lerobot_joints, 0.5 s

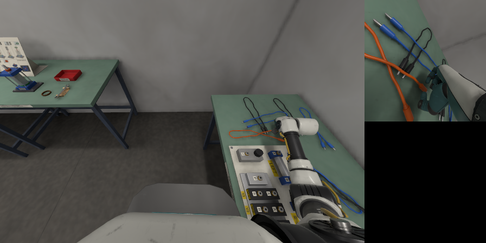R joints 17 38 72 26 -52 -18, 506 -576 12, 2 -36 -93, 100 5 0, 13, tips 17 27 106, 18 66 107, 6 43 74, -10 40 66, -21 40 60. Torso joints 409. Base. Head 2 52. Camera 70 -4 644, 61 2 -79, 3 -100 0
{"j1.pos": 17.3, "j2.pos": 38.3, "j3.pos": 72.3, "j4.pos": 26.2, "j5.pos": -52.0, "j6.pos": -17.8, "grip.pos": 13, "thumb_x.pos": 16.9, "thumb_y.pos": 26.9, "thumb_z.pos": 106.2, "index_x.pos": 17.5, "index_y.pos": 66.4, "index_z.pos": 107.5, "middle_x.pos": 6.2, "middle_y.pos": 43.3, "middle_z.pos": 74.5, "ring_x.pos": -10.4, "ring_y.pos": 39.8, "ring_z.pos": 66.1, "little_x.pos": -21.1, "little_y.pos": 39.5, "little_z.pos": 59.5, "t1.pos": 409.0, "forward.pos": 0.0, "left.pos": 0.0, "turn_left.pos": 0.0, "pan.pos": 1.7, "tilt.pos": 51.8}

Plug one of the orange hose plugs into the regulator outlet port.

{"j1.pos": 17.4, "j2.pos": 37.6, "j3.pos": 70.7, "j4.pos": 26.1, "j5.pos": -50.5, "j6.pos": -18.7, "grip.pos": 14, "thumb_x.pos": 16.9, "thumb_y.pos": 26.8, "thumb_z.pos": 106.2, "index_x.pos": 17.2, "index_y.pos": 66.7, "index_z.pos": 106.9, "middle_x.pos": 5.4, "middle_y.pos": 43.5, "middle_z.pos": 74.2, "ring_x.pos": -10.6, "ring_y.pos": 39.9, "ring_z.pos": 66.1, "little_x.pos": -21.4, "little_y.pos": 39.6, "little_z.pos": 58.9, "t1.pos": 409.0, "forward.pos": 0.0, "left.pos": 0.0, "turn_left.pos": 0.0, "pan.pos": 1.7, "tilt.pos": 51.8}
